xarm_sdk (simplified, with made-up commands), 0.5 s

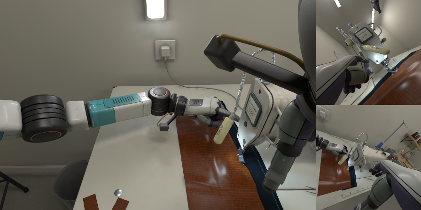R 547 -299 1021, 0 0 -100, 100 0 0, 93, tips 15 -10 122, 21 103 119, 4 105 123, -13 105 119, -28 101 98. L 750 -132 806, 37 -65 -67, -32 58 -75, 0, tips 32 -78 95, 34 -110 115, 5 -29 74, -8 -26 69, -19 -29 65. Camera 312 -299 1234, 54 57 -62, 71 -70 -2
right.set_servo_cartesian([546.9, -298.8, 1020.9, 180.0, 0.0, 90.1])
right.set_gripper_position(850)
right.move_thumb(14.8, -9.7, 122.0)
right.move_index(21.3, 103.4, 119.1)
right.move_middle(3.9, 105.1, 122.9)
right.move_ring(-12.6, 105.4, 119.5)
right.move_little(-28.4, 101.5, 98.4)
left.set_servo_cartesian([750.2, -131.7, 805.5, -131.7, 0.5, -150.7])
left.set_gripper_position(0)
left.move_thumb(32.4, -78.0, 94.5)
left.move_index(33.6, -110.2, 115.1)
left.move_middle(5.3, -29.1, 74.4)
left.move_ring(-7.8, -26.3, 68.6)
left.move_little(-19.0, -28.7, 64.6)

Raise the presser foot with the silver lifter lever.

right.set_servo_cartesian([547.8, -298.3, 1020.5, 180.1, 0.0, 90.1])
left.set_servo_cartesian([775.1, -105.3, 834.2, -131.8, 0.2, -150.1])
left.move_thumb(32.4, -78.0, 94.7)
left.move_index(28.1, -110.3, 115.4)
left.move_middle(5.3, -29.1, 74.3)
left.move_ring(-8.0, -26.4, 68.7)
left.move_little(-18.1, -28.9, 64.4)
